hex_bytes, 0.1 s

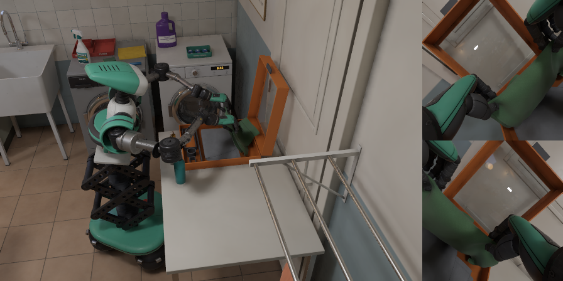R 109 1245 1689, 45 89 6, 84 -44 33, 2, tips 17 34 124, 22 52 126, 3 50 127, -13 47 122, -28 49 109. L 78 1244 1877, 44 90 6, -90 43 8, 1, tips 14 -36 124, 21 -52 126, 3 -51 127, -13 -48 122, -28 -49 110. Base. Camera 1418, -1 62 79, 100 1 0

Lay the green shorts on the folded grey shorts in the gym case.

8107B97F5800800800FEA8008008008008008008008008008008008008008008008118427F77FA80B7FCFF2800800800800800800800800800800800800800800800800800800
